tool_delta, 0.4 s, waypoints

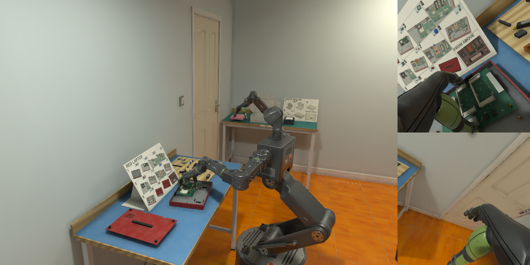R 357 559 2332, 0 100 0, -81 0 58, 96, tips 15 -12 123, 21 106 124, 4 106 125, -13 107 122, -28 104 102. L -72 843 1605, -11 99 0, 97 11 -22, 92, tips 15 8 124, 24 -99 125, 6 -99 125, -10 -43 56, -22 -42 51. Base. Camera 877, 0 29 96, 100 0 0

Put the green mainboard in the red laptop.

R500500500500500500500 L500498485500500500504t500504499i500495500m500495500r500500500l500500500 B500500500
